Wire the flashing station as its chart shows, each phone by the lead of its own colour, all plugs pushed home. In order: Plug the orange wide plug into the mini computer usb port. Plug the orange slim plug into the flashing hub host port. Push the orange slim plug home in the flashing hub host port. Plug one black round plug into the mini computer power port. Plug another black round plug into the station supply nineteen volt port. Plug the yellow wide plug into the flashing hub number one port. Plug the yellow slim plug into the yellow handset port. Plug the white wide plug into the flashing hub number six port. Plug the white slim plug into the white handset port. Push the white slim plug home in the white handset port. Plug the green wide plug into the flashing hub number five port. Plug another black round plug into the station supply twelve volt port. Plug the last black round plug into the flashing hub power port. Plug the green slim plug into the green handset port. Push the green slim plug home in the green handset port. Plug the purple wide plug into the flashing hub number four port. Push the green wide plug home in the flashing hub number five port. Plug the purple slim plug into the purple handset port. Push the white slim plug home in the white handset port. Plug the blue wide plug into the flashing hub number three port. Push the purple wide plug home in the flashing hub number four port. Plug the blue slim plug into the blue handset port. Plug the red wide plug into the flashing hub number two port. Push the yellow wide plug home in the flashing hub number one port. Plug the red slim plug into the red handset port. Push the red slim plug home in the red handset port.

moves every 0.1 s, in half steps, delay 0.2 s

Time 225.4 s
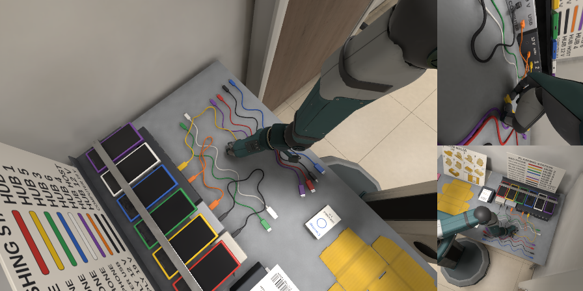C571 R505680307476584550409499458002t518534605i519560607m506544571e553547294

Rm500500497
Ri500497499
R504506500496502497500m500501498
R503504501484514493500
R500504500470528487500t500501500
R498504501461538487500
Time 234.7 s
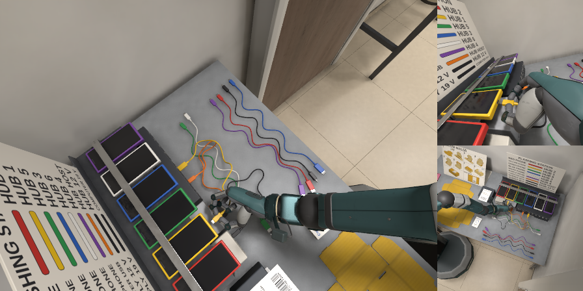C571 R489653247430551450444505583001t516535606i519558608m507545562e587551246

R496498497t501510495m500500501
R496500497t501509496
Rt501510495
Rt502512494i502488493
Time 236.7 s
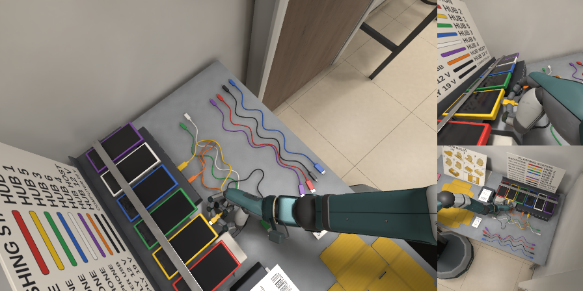C571 R487653246430550449444505583001t516535606i521558608m507545563e587552245

R497496499
R498494501
R498492501
R497494499
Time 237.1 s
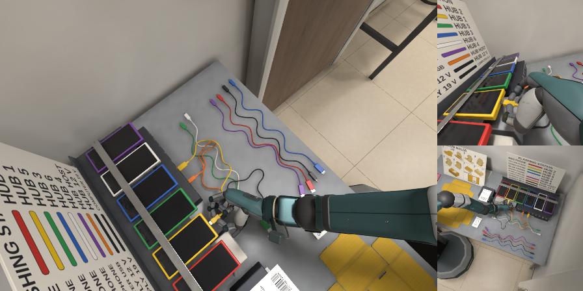C571 R487652246430550449444505583001t515535606i518558609m507545563e587552245

R495494496
hold
hold
R495496496
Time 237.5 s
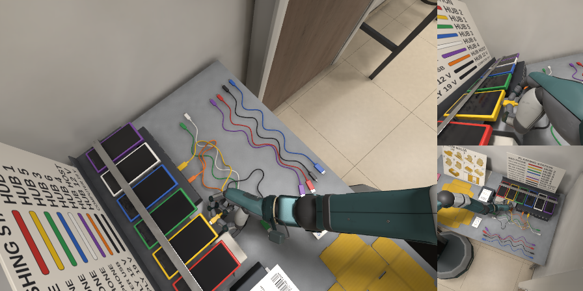C571 R487652246430550449444505583001t515535606i518558609m507545563e587551245

hold
hold
hold
hold
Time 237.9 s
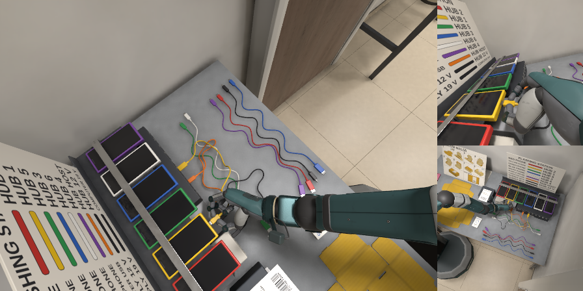C571 R487651246430550449444505583001t515535606i518558609m507545563e587551245

hold
hold
hold
hold
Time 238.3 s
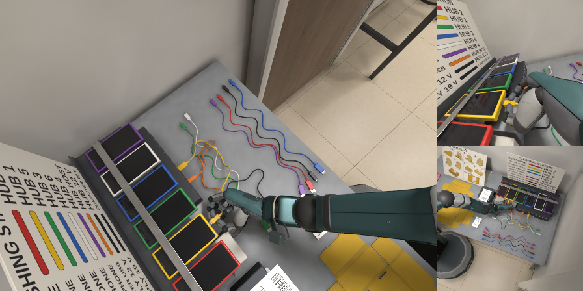C571 R487651246430550449444505582001t515535606i518558608m507545563e587551245

hold
hold
hold
hold
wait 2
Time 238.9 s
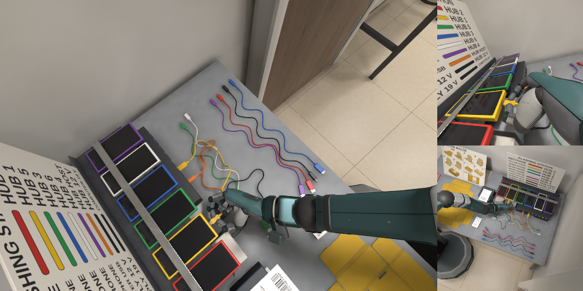C571 R487651246430550449444505582001t515536606i518558608m507545563e587551245

hold
hold
hold
hold
hold
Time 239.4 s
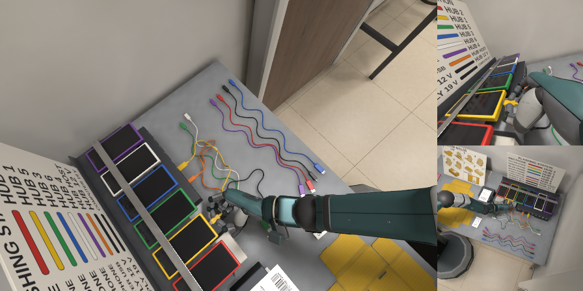C571 R487651246430550449444505582001t516536606i518558608m507545563e587551245

hold
hold
hold
hold
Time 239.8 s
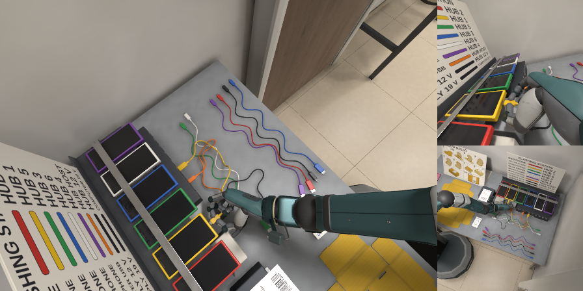C571 R487651246430550449444505582000t516536606i518558608m507545563e587551245

hold
hold
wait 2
R497496499
hold
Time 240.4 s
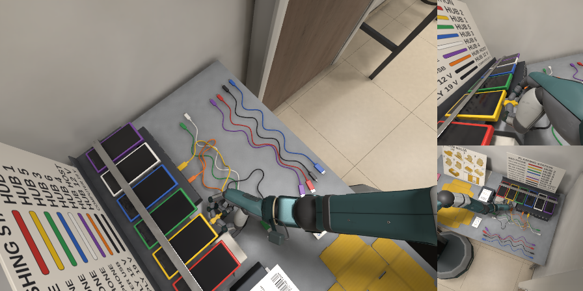C571 R487651246430550449444505582000t516536605i518558608m507545563e587551245

R496496497
R495496496
R494496494
hold
hold
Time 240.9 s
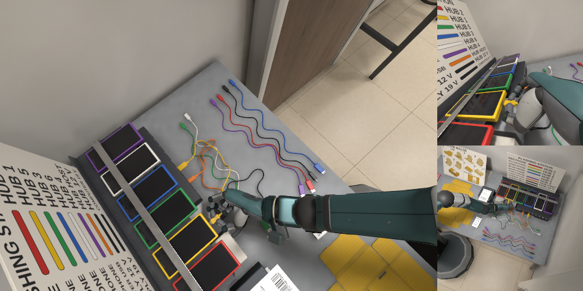C571 R487651246430550449444505582000t516536606i518558608m507545563e587551245

hold
hold
hold
R495498496
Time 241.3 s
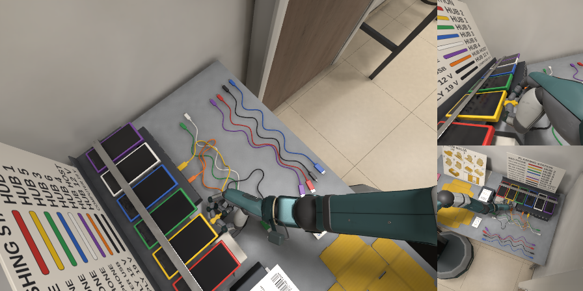C571 R487651246430550449444506582000t516536605i518558608m507545563e587551245

hold
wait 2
R494498494501498502500
R492498490
hold
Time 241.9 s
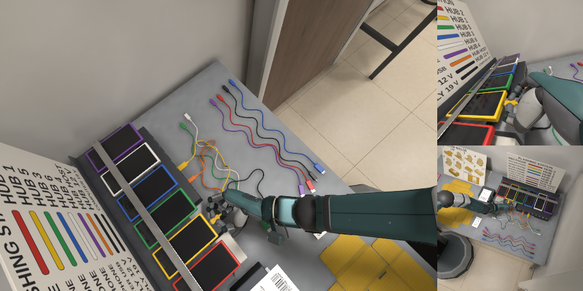C571 R487651245430550449444505582000t516536606i518558608m507545563e587551245

R491498491
hold
hold
hold
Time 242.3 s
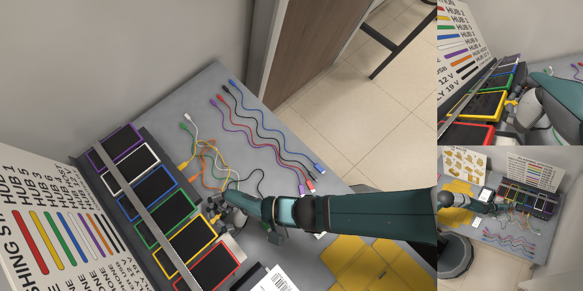C571 R487651245430550449443505582000t515536605i518558608m507545563e587551245

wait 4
R492498489
R489498488
R488498486500498500500
R485498485
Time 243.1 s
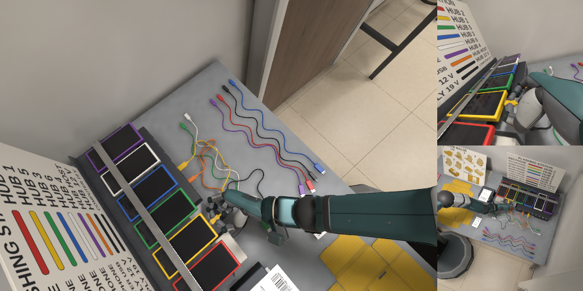C571 R487651245430550449443505582001t515536605i518559608m507545563e587551245

hold
hold
hold
hold
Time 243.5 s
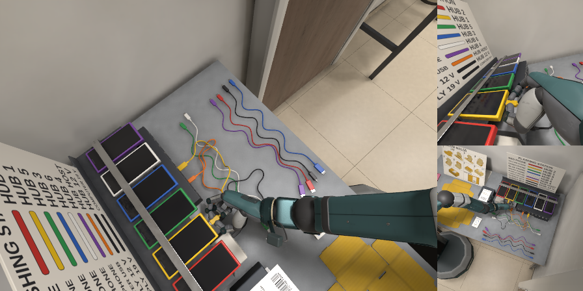C571 R486651244430550448443505582001t515536605i518559608m507545562e587552244

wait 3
R492498489
R491498487
R488498486
hold
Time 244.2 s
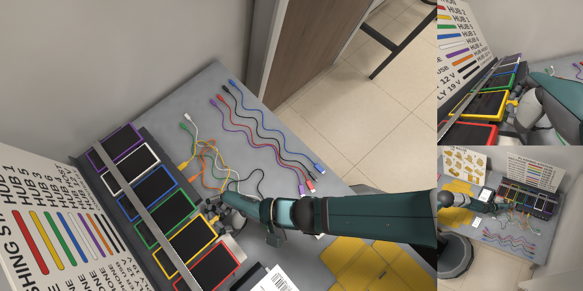C571 R486651244430550448443505582001t515536605i518559608m507545563e587552244

R489498488
hold
hold
hold
hold
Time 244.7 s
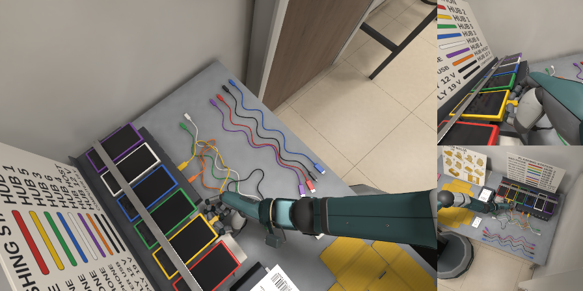C571 R485651244431550448443506582001t515536605i518559608m507545563e587552244

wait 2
R492498490
R497498495
R499498498
R502500499
hold
R502500499500500500500t504514493i503485491
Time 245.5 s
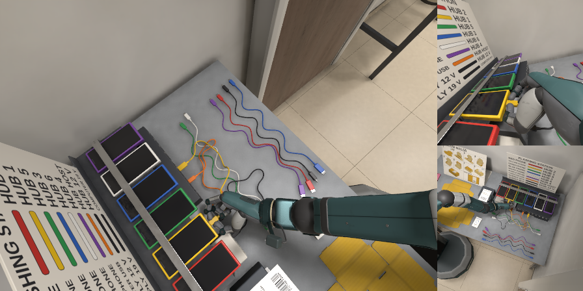C571 R486651244430550448443505582001t515536605i518559609m507545563e587551244

R500500500t501505498i501494498
Rt500499500i500501500
Rt499496501i499503500
hold
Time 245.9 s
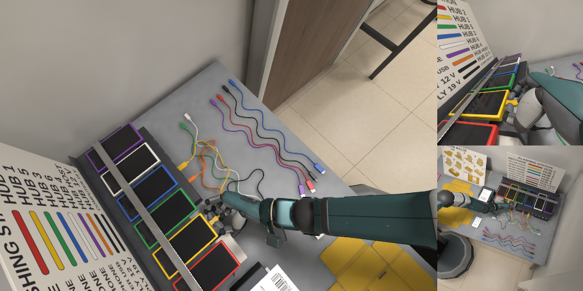C571 R486651244430550448443505582001t515536606i519559609m507545563e587551244

Ri499502500
Rt500500499
hold
R500500500
R500498500
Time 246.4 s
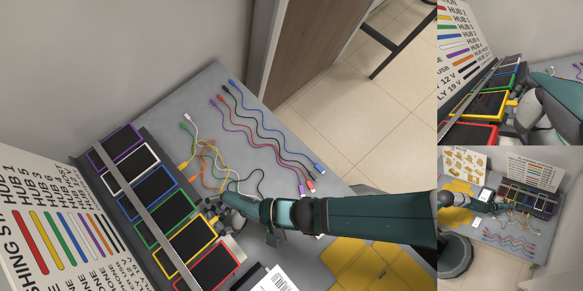C571 R486651244430550448443505582006t514533606i518562609m507545563e587551244

R504490503
R509480504
R514468508500502500500t501499500i500501499m500499504
R518462513t502498501m500498507
R523456517500504500500i500500499m500498507
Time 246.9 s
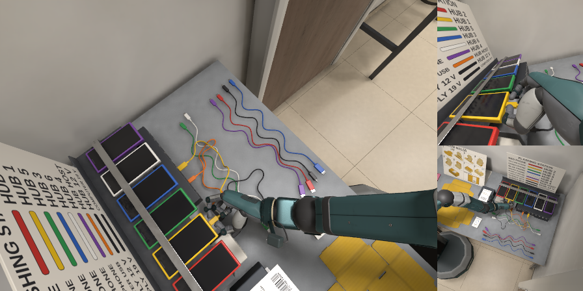C571 R486649245430550449443505582005t514534605i518562609m507545563e587549244

R524456519t502499501m500499507
R516468512
Rm499501504
hold
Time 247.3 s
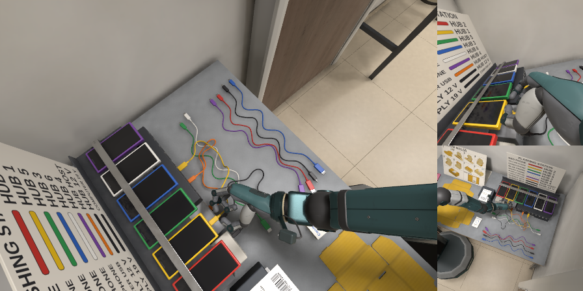C571 R490641247429550450445505583006t516532606i518563608m507543569e589540246

hold
hold
Rt501497504i499504506
Rt501485514i497517515
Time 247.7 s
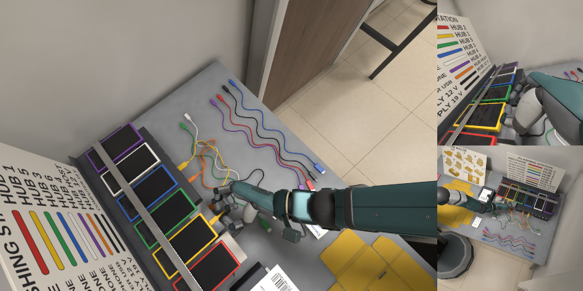C571 R491639248429550450445505583006t517532606i518563608m506544574e590538246

Rt501472518i496533517
R501500502t499462513i498537509
Rt499470504i501525501
Rt497482499i502511498
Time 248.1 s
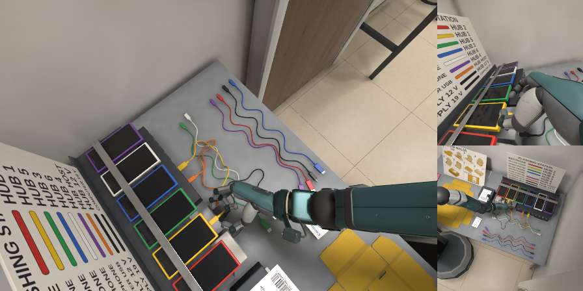C571 R491639248429550450445505583028t518519619i515580623m506544574e590538246

Rt498492498
hold
R502498499502498499500t500509501i500495501
R510490501516492496500t500516501i500489501
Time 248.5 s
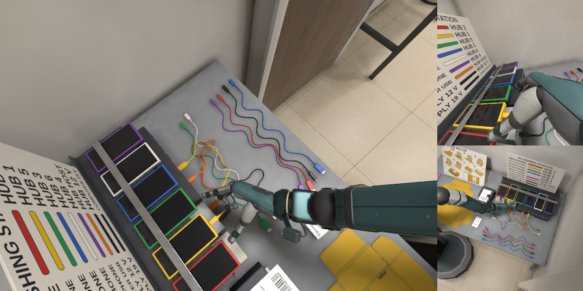C571 R491639248429550450445505583070t516489623i515605624m506544574e590538246

R520482503533484493500t500516501i500488501
R527486503545478491500t499512500i499487500
R530494500552474490500t499513500i499487500
R530500500553472489500t500514500i500487500
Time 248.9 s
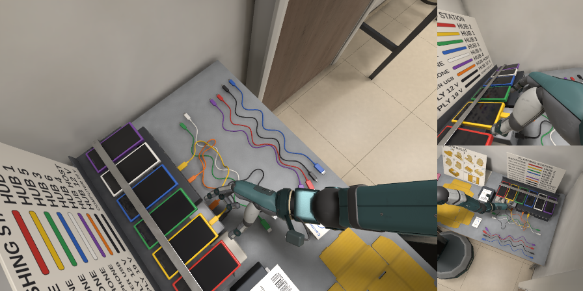C571 R493638249432555452442500582056t516499624i516597625m506544574e591535246

R530500500553472489500t500513500i500487500
R531498499553472489500t500510500i500488500
R531498499551470488500t500509500i500488500
R531498499551470488500t500504500i500496500
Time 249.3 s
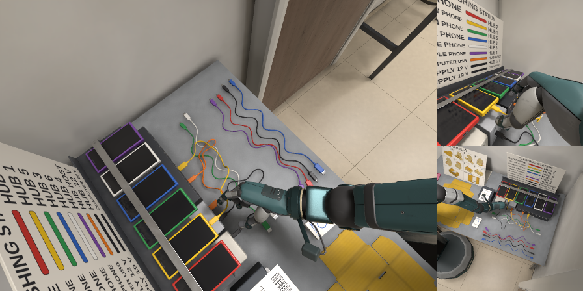C571 R500637250445577467426475563030t515516624i515580625m506544574e593529246

R534498500551470488500t501506499i501491499m500500499
R542498506552470490500t500502500i500496500m501500500
R553498514552470490500t501508498i501490498m500500499
R566500525552472487500t502521494i503480494m500500497
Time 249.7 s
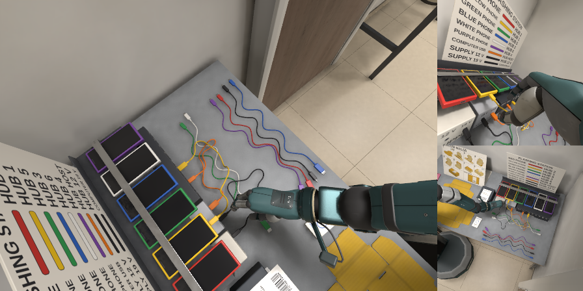C571 R506638251456588485415464538019t515524625i515571625m506544574e595524246

R572502531552472487500t500504499i500496499m500500501
R568512529552472487500t501509498i501492498m500500499
R559528520551470488500t499488504i498513504m500500502
R539548504548468487500m500500501
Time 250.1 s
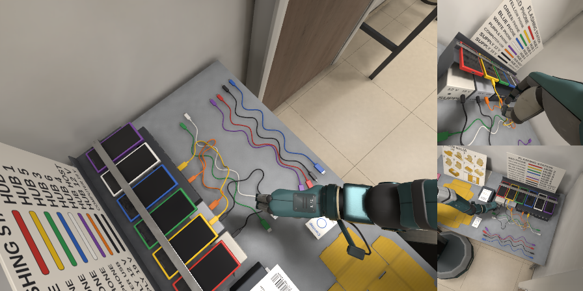C571 R520638256464592514407464502000t517539621i518554622m506544572e599517247

R521566488548464487500
R505580477546462488500
R498588471544462489500i499501500
R497592470544462492500
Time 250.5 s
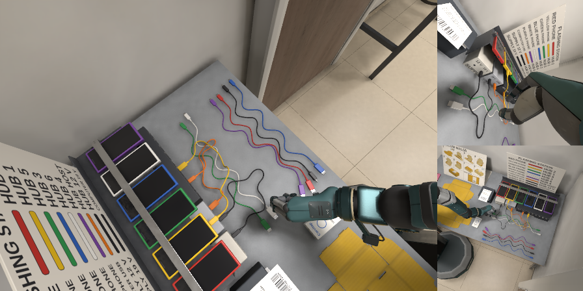C571 R529646258466586538408477470011t516528625i516566625m506544574e597521247

R497586470542462493500
R497556479528474496500
R499520489
hold
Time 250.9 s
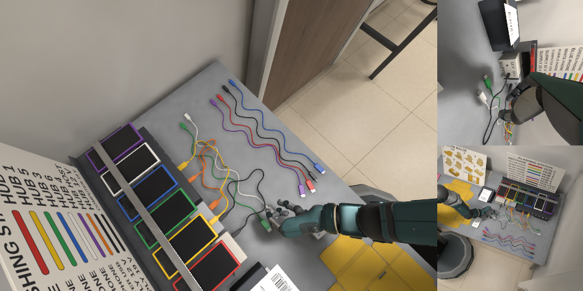C571 R528664253459574553419497441013t515527625i515566625m506544574e590537243

hold
hold
hold
hold
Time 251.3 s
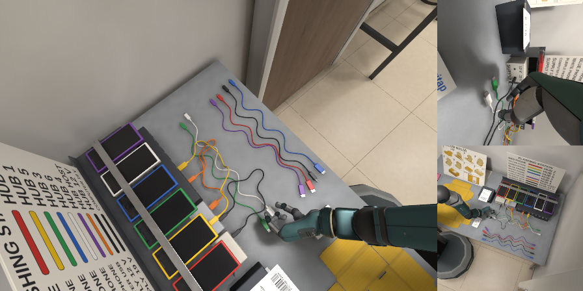C571 R528667252456572554422500438013t515526625i515566625m506544574e589540243

R502518499
R504534498
R505538497
R504530498
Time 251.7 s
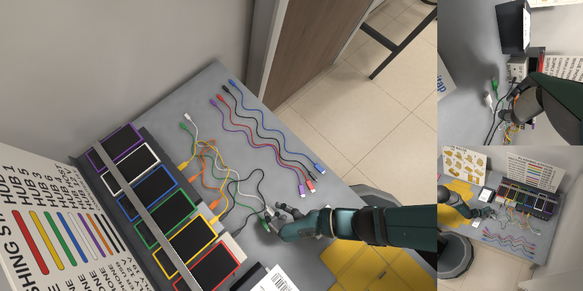C571 R528668252457572554422500438013t515526625i515566625m506544574e589541242

R504524498
R502520499
R499518498
R500516500
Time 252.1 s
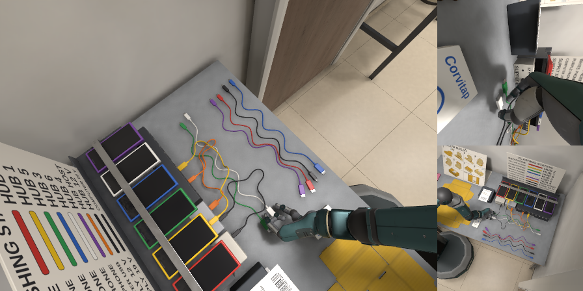C571 R529674252456572554422500438013t515526625i515566625m506544574e587547242

R500510500
hold
Rt501500500
Rt501506500i500495500
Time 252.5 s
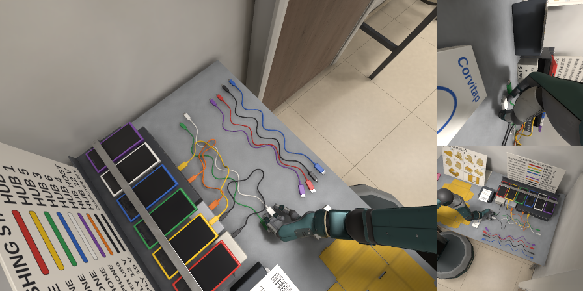C571 R529677252456572554422500438013t514527625i515567625m506544574e587550242

hold
Rt501506500i501494500
Rt501507500i501493500
Rt501506499i501492499
Rt501507499i501492499
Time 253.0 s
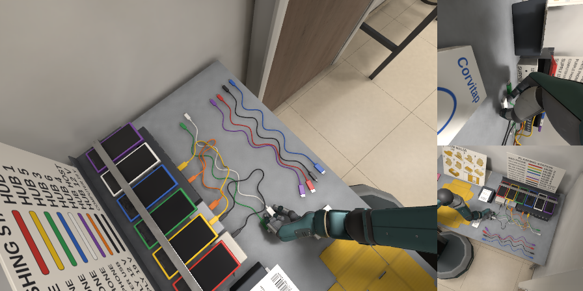C571 R529677251456572554422499438009t514530625i515565626m506544574e587550242

Rt501502499
Rt501505499i501491498m500500499
R502506504501500497500t501507498i502489497m500500497
hold
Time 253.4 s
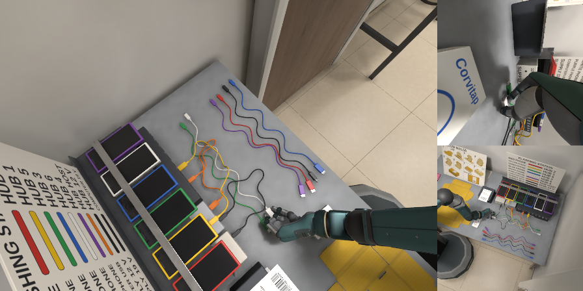C571 R528677251456572554422499437003t514535625i515563627m506544574e587550242

Rm500500497
Rm500500497
Rm500500497
R502506504498502496500
R501502506484512488500m500500497
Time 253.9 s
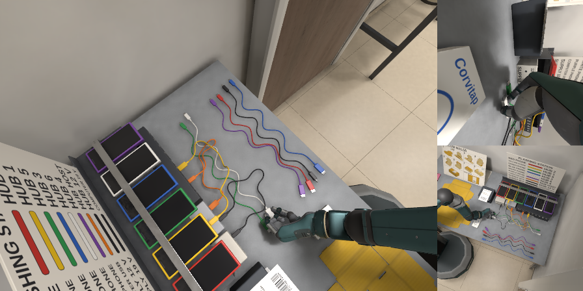C571 R528677251456572554422499437002t515536624i515562627m506544570e587550242

R501500506471524480500
R500500509463532475500
R500500509461536476500
R499502510463538479500
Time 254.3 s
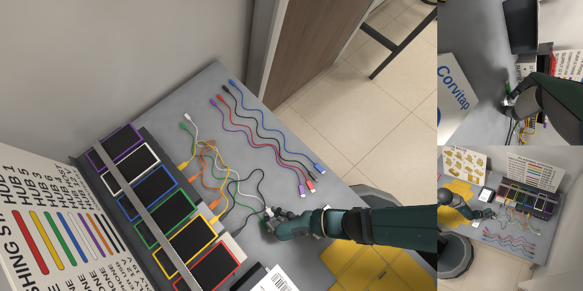C571 R528677251465579549417498444002t515536624i515562627m507544567e587547243

R499502510463540482500
R500504512463542486500
R498504513465544490500
R499504514466546491500
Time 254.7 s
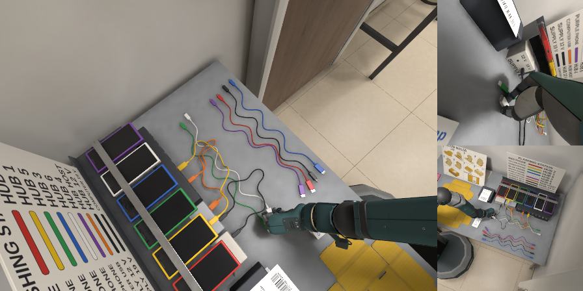C571 R528676251487594533406499467002t514536624i515562627m507544567e589543244

R499504514465546494500
R501506515468546499500
R501506515468546504500
R502506517468548504500
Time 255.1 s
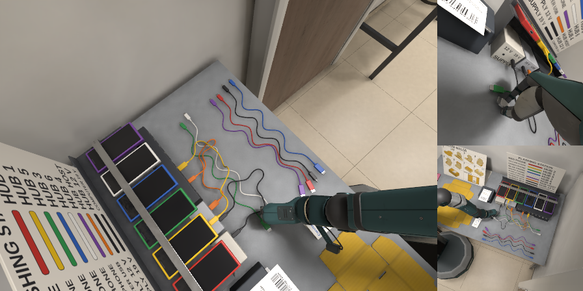C571 R528676252498599514400499494003t514535625i516561626m507544566e589542247

R501506515466548505500
R503506514469546510500
R503506514469546515500
R506508515468544517500
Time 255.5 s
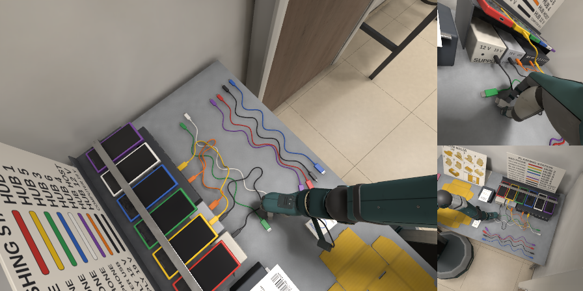C571 R527676254496599489405500531003t513534625i516560626m507544566e589543249

R506510515469544519500
R508510514469542522500
R508512511469540526500
R511514512469536531500
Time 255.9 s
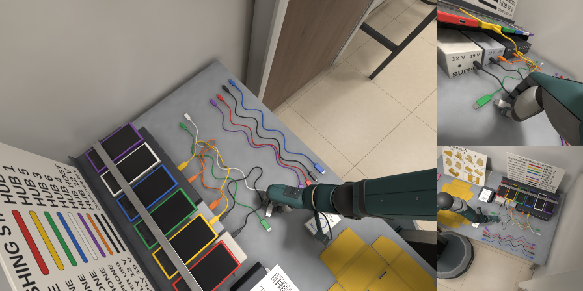C571 R528676256479593471419499558003t513533625i516560626m507544566e589544252

R511516512471534534500
R512518514470532537500
R512518514469530540500
R512520514471526543500
